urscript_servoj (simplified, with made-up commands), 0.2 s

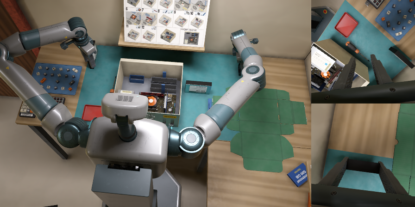R joints 92 43 -116 57 -94 75 -73, 727 -563 920, -1 -33 -94, -100 -1 2, 79. L joints 127 52 -113 119 -68 86 20, 499 278 1167, 0 0 -100, 67 75 0, 42. Torso joints 761. Base. Camera -327 -155 2401, 45 6 -89, 10 -99 -1
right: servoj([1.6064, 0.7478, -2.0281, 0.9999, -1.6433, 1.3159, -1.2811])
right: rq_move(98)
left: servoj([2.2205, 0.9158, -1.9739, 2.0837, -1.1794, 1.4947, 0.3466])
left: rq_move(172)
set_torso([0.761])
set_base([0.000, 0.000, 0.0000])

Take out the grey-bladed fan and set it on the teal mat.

right: servoj([1.5853, 0.7394, -2.0288, 0.9848, -1.6556, 1.2887, -1.2637])
right: rq_move(117)
set_base([0.000, 0.000, 0.0002])
